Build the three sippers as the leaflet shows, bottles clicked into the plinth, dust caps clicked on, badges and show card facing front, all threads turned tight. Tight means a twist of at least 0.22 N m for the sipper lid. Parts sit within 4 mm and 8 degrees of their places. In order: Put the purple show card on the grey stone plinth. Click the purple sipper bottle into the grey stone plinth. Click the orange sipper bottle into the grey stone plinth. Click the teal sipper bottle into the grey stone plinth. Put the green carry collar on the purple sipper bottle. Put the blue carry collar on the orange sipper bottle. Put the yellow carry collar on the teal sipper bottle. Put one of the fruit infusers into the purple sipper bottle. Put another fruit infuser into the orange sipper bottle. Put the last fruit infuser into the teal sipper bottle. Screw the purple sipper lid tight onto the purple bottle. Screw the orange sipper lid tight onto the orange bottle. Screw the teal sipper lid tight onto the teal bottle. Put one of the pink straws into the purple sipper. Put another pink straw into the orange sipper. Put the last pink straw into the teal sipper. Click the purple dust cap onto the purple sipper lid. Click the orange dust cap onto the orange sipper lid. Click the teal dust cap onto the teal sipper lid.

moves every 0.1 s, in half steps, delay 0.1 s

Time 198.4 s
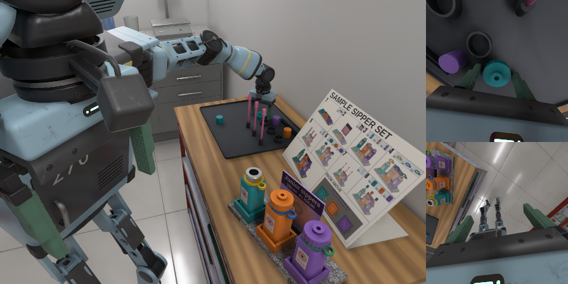C535 R473556298500600500453500412110e420537254 L554666532500600500418500557069e493574502

L500500500500500500460
L500498500500500500460
L500500500500500500460
L500500500500500500490
L500500500500500500490
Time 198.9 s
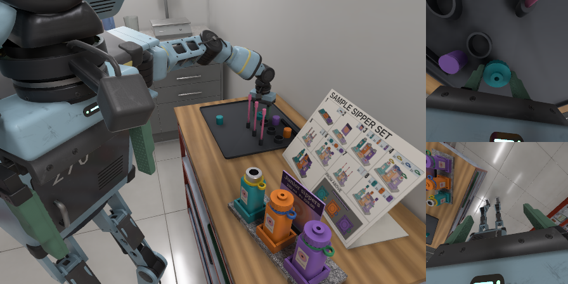C535 R473556298500600500453500412110e420537254 L553666532500600500418500557054e493574502

L500500500500500500490
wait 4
L500488500
L502474499
L502458490500496500500
L503446476500492500500
L507436452498482501500
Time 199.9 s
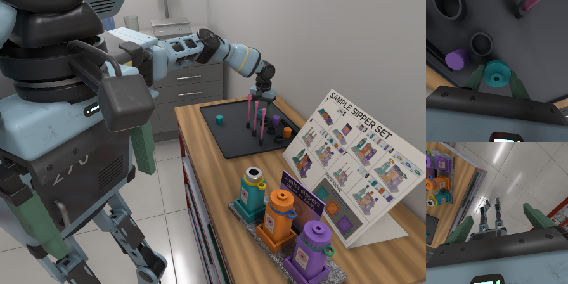C535 R473556298500600500453500412110e420537254 L554659530500600500417500555054e488571506

L511430429499472503500
L512430418501462502500
L511434411500454500500
L509436408498448501500
L506436407496444502500
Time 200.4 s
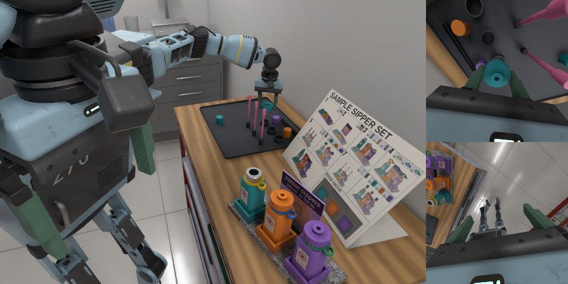C535 R473556298500600500453500412110e420537254 L557639508500600501402500521054e481569509

L504436408498438501500
L502436407499434503500
L499442406499430503500
L496452405496428502500
L494468409496426502500
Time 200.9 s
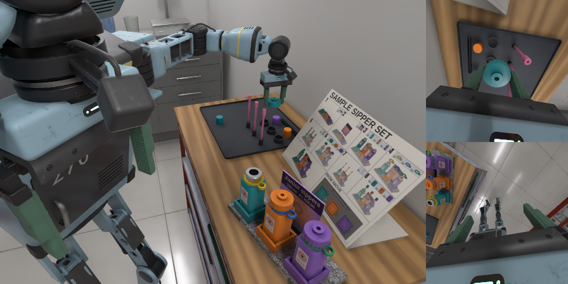C535 R473556298500600500453500412110e420537254 L557624483500600500408500460054e484568508

L492482410499424503500
L490492411499424503500
L488496412499426503500
L486498415499426503500
L483498414498426501500
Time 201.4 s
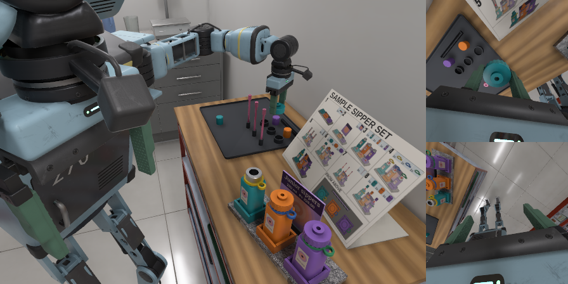C535 R473556298500600500453500412110e420537254 L554621459499600500454500411054e492568503

L480498413498424501500
L479498414499424503500
L477498415501424502500e537494472
L474496414500426500500e535490471
L470494410500426500500e537490467
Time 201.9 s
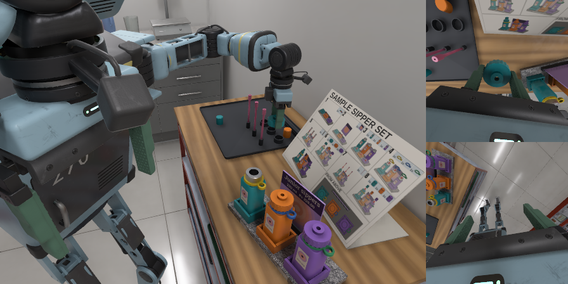C535 R473556298500600500453500412110e420537254 L549620439499600501515501401054e500567496

L466498407499426503500e541492461
L462498405499426503500
L459496402499426503500
L453496400501430502500
L452496403500438500500
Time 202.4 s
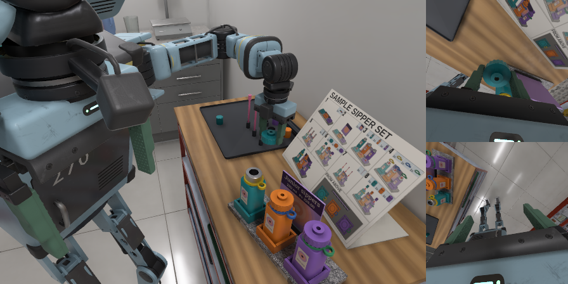C535 R473556298500600500453500412110e421537254 L539619413498600500574501433054e513565483

L454496416500450500500e538490442
L459498429498462501500e530488449
L469498448498474501500
L478498466500484500500
L488500481501492502500
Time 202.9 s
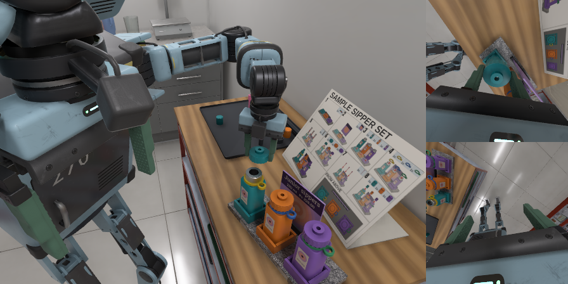C535 R473556298500600500453500412110e421537254 L529619394499600500593501464054e520563470

L495500489500496500500
hold
hold
hold
L500500500
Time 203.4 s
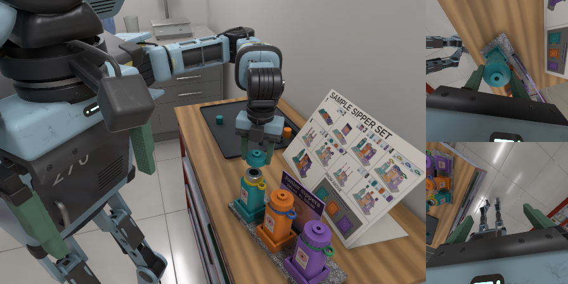C535 R473556298500600500453500412110e420537254 L528619392499600500594501466054e521563469

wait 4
L495504487
L492510475501500502500
L492520475
L494526480
L496522488
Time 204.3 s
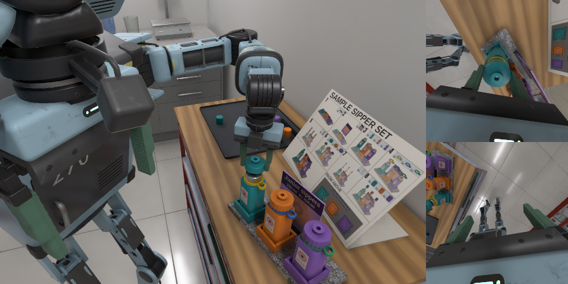C535 R473556298500600500453500412110e420537254 L526622387498600501594502466054e523564464

L498516496
L500510500
L500510500
hold
hold
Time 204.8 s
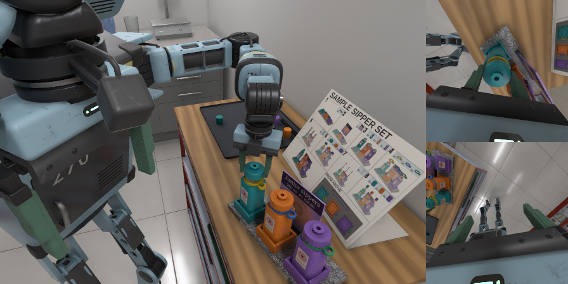C535 R473556298500600500453500412110e420537254 L526625387498600500594502466054e523566464

hold
L500506500
L500510500
L500510500
L500506500500506500500
L500504500500534500500
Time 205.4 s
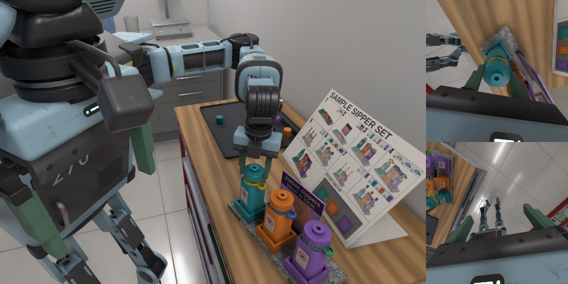C535 R473556298500600500453500412110e420537254 L526627387498600500594502465054e523566463

L500504500499568498500e500496500
L500504500499596498500
L500504500499610498500
L500504500499614498500
L500504500497616499500e500498500
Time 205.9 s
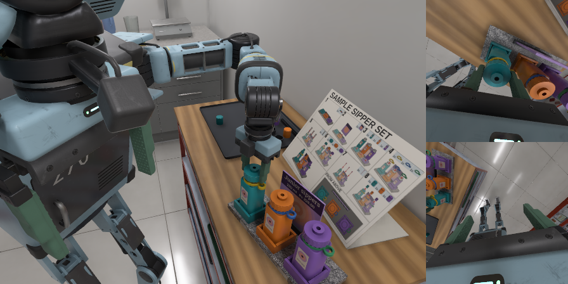C535 R473556298500600500453500412110e420537254 L526627387499600502536502407054e523566463

L500504500497616499500
L500504500497616499500
L500504500497616499500e498500501
L500504500497616499500
L500504500497618499500
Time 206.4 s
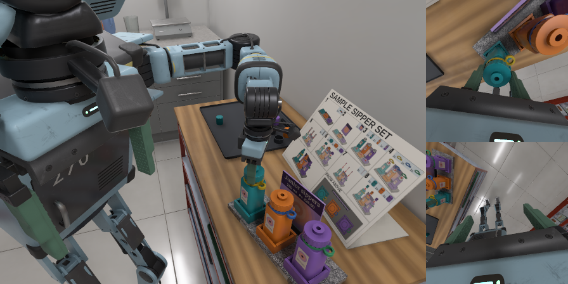C535 R473556298500600500453500412110e420537254 L526627387500600502445502417054e523566462

L500504500497616499500e498500505
L500504500497616499500
L500504500498616501500
L500504500498616501500e497500508
L500504500498616501500
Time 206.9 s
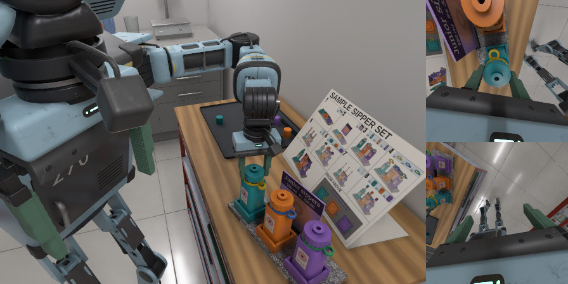C535 R473556298500600500453500412110e421537254 L526627387502600501402501519054e523566463

L500504500498616501500
L501504502498616501500e497500504
L500504500500616500500
L502504499499616498500
L502504499498616501500e499500503
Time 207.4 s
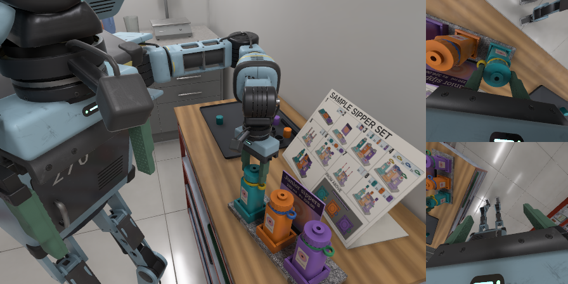C535 R473556298500600500453500412110e420537254 L526627387501600499469501595054e523566464

L502504499500616500500
L502504499499614498500
L502504499497614499500e499500503
L502504499497616499500
L502504499497614499500
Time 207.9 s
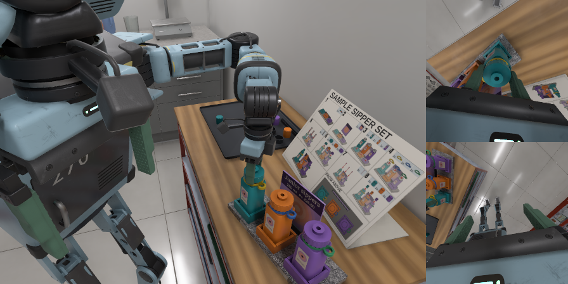C535 R473556298500600500453500412110e421537254 L526627387499600499560501580054e523565464

L502504499497604499500
L502504499497586499500e499498498
L502504499497552499500
hold
hold
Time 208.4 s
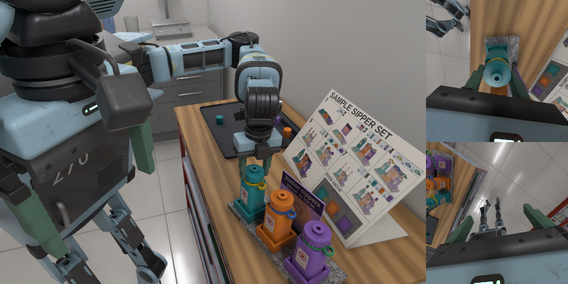C535 R473556298500600500453500412110e420537254 L526627387499600500598501520054e523565464

hold
L502504499498500501510
hold
L502502499
hold
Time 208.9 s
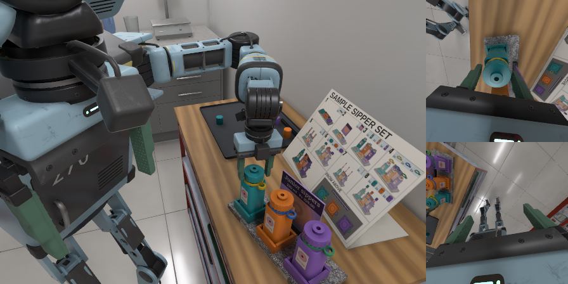C535 R473556298500600500453500412110e420537254 L526628387498600500598502520064e523566464

L498498501499494498500
L498500501500468500500
L500500500500436500500
L500500500500410500500
L500500500500398500500e500496500
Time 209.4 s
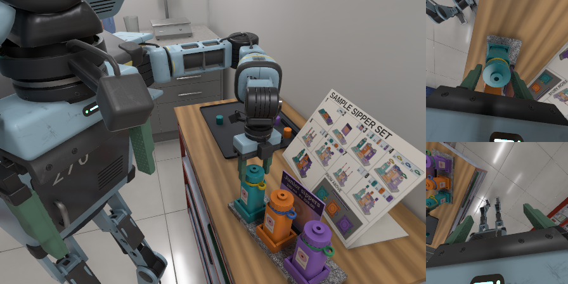C535 R473556298500600500453500412110e420537254 L526628387499600499576501566064e523566464

L500500500501394502500
L500500500501394502500
L500500500500394500500
L500500500500392500500e500496500
L500500500500392500500
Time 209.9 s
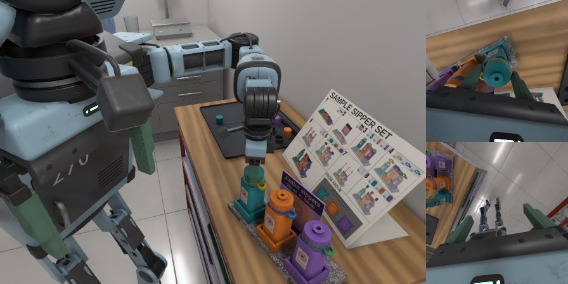C535 R473556298500600500453500412110e421537254 L526628387501600499487501599064e523566464

L500500500500392500500
L500502500501392502500
L500500500499392503500e501496497
L500500500500394500500
L500500500500394500500
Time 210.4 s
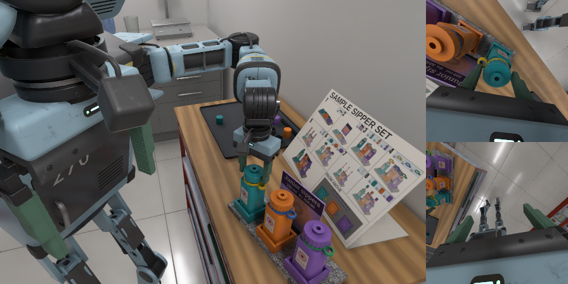C535 R473556298500600500453500412110e421537254 L526628387501600500414501552064e523566464

L500500500501394502500
L500500500501392502500e501498497
L500500500500392500500
L500500500500392500500
L498502501501394502500e501500502
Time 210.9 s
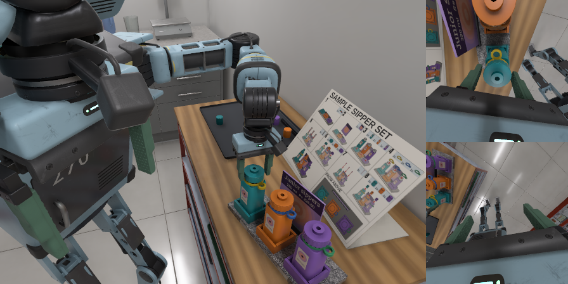C535 R473556298500600500453500412110e420537254 L526628387501600501410502456064e523566463

L500500500500394500500
L500498500500404500500
L500500500498420501460
L500500500498452501460
L500500500500482500460
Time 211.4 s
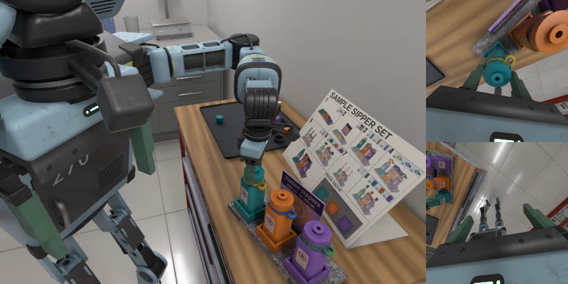C535 R473556298500600500453500412110e420537254 L526628387500600501466501406054e523567463

L500500500500498500490
L500500500500506500490
L501500502500534500490e499492498
L501500502500566500500
L501500502502590499500
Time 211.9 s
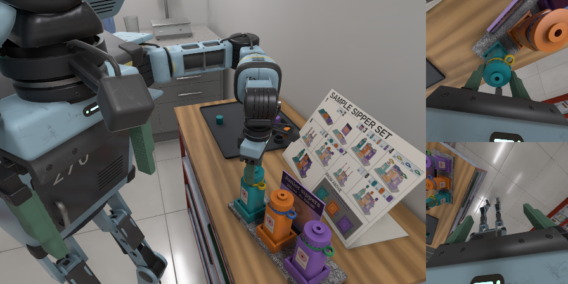C535 R473556298500600500453501412110e420536254 L526628387500600501438501421054e523566463

L501502502502602499500
L501502502499606498500e500496500
L501502502499606498500
L501502502501606497500
L501502502499608498500
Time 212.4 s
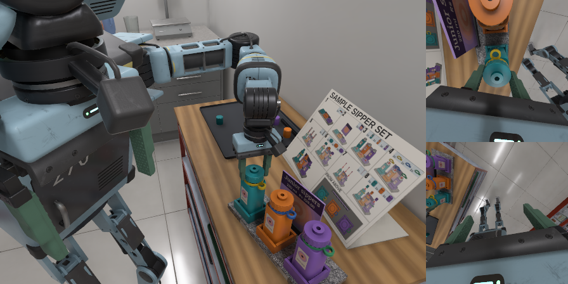C535 R473556298500600500453501412110e421537254 L526628387500600501400500497054e523566463

L501502502499608498500e497496504
L501502502498608496500
L501502502498608496500
L501502502498608496500
L501502502496606497500e498496505
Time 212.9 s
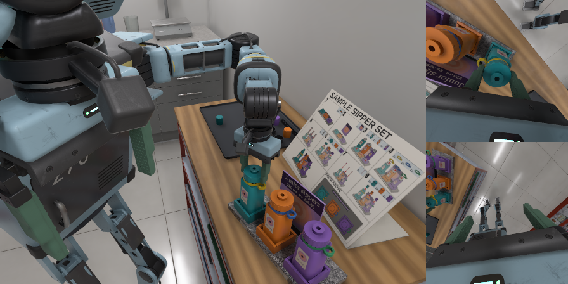C535 R473556298500600500453500412110e420537254 L526628387500600500452500588054e523566464

L501502502496606497500
L501502502496608497500
L501502502496608497500
L501502502495608498500e496498506
L501502502496608500500
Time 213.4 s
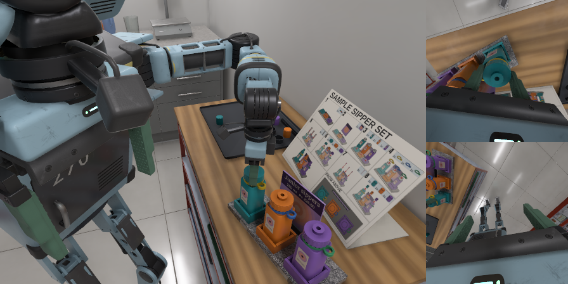C535 R473556298500600500453501412110e421537254 L526628387500600500538500592054e523566464

L501502502496608500500
L501502502496606502500
L501500502496596502500e497498504
L501500502496580502500
L501500502499552503500
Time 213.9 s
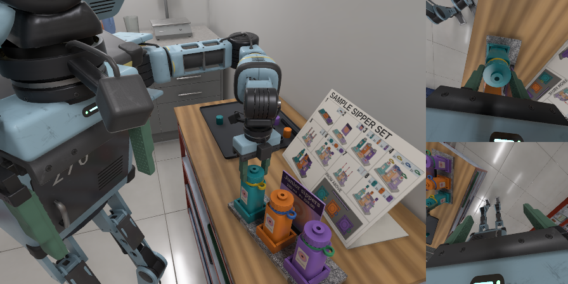C535 R473556298500600500453501412110e420537254 L526628387499600499596501527055e523566464

hold
L500500500498510501500
hold
hold
L502500499498506501512
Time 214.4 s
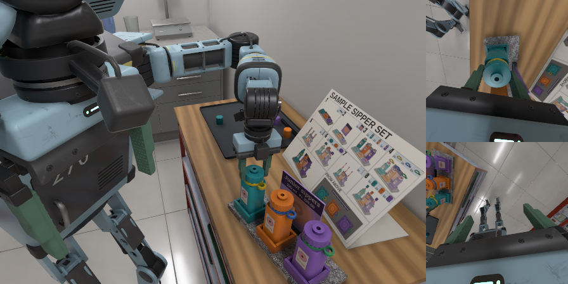C535 R473556298500600500453500412110e420537254 L526628387499600500597501522054e523566464

hold
hold
hold
hold
hold
L498490501
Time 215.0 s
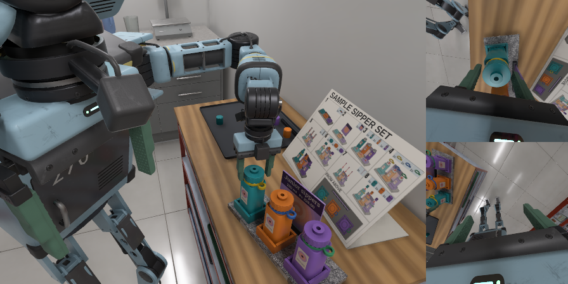C535 R473556298500600500453500412110e420537254 L526628387499600499598502520066e523566464

L499476503
L501466502
L502464508500498500464
L507462530502488499500
L512466554501478502500
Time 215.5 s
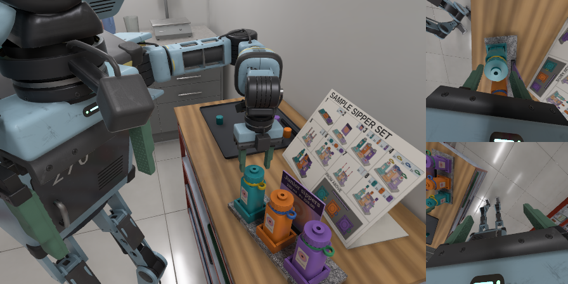C535 R473556298500600500453501412110e420537254 L527620390499600499597501523043e521563467

L519480580501462502500
L522496599500448500500e449498585
L523506605502436499500e443504586
L523508603503430501500
L522508599503428501500
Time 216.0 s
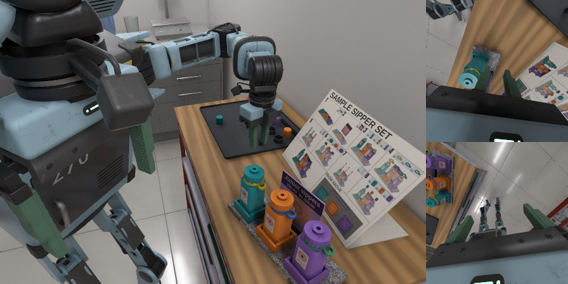C535 R473556298500600500453501412110e420537254 L532618415499600499574501567030e508564488

L521506593500428500500
L519506589500428500500
L519506589503428501500
L521506588503428501500
L521506588500428500500
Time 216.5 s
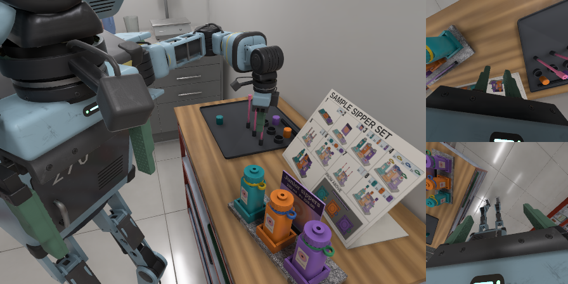C535 R473556298500600500453501412110e420537254 L537620439499600500516500599030e493567502

L520506591500428500500
L520508596502428499500
L522508599503432501500e456510525
L522506599500438500500e462512522
L521506588500450500500e467510515
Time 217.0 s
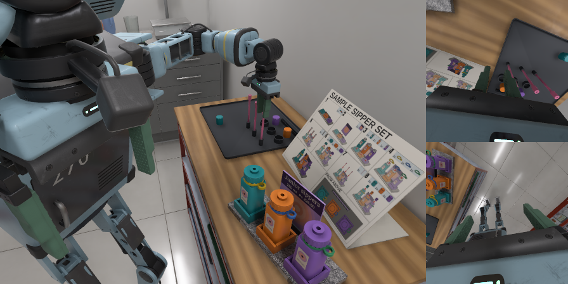C535 R473556298500600501453500412110e421537254 L543622465499600500454500589030e480569509

L518502574502462499500e477506512
L510506555503476501500
L509502536500486500500
L504504521500492500500
L504500512
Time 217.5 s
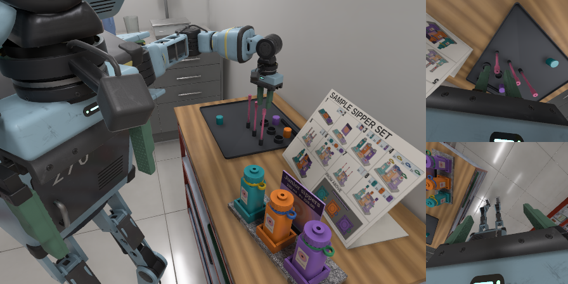C535 R473556298500600500453500412110e420537254 L546623478499600500435500576030e476570511

L503500505
hold
hold
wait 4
L500508500500498500500
L503520501
